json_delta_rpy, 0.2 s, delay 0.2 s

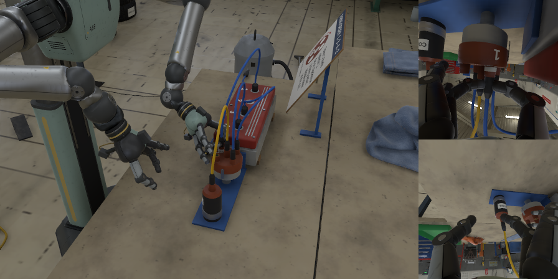R 490 -426 1002, 47 10 -88, -21 98 0, 45, tips 0 -32 145, 23 100 131, 0 31 147, -23 100 131. L 604 -162 940, 85 -32 -42, 34 94 -3, 8, tips 0 15 127, 23 -77 145, 0 -11 130, -23 -77 145. Base. Camera 865 -1123 1682, -25 77 -59, 95 30 -1

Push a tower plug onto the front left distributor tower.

{"right": {"grip": 0.36}, "left": {"position": {"x": -0.3, "y": 0.0, "z": 1.3}, "grip": 0.00}}
